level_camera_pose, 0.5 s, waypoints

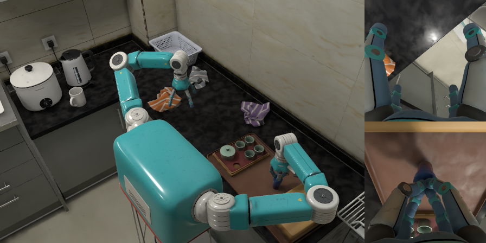R 332 1177 865, 0 100 0, -97 0 25, 0, tips 0 -5 124, 8 0 125, 0 6 124, -9 0 124. L -70 1016 1233, 0 100 1, 59 1 -81, 126, tips 0 73 123, 73 0 123, 0 -73 123, -73 0 123. Base. Camera 1259, -5 69 72, 100 7 0
R583794466500600500403500525000t500500500i500500500m500500500r500500500 L483754558500600501559501419126t500500500i500500500m500500500r500500500 B500500500

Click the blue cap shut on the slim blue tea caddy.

R583797466500600500403500525000t500504497i492500495m500493496r506500496 L483754558500600500559500419126
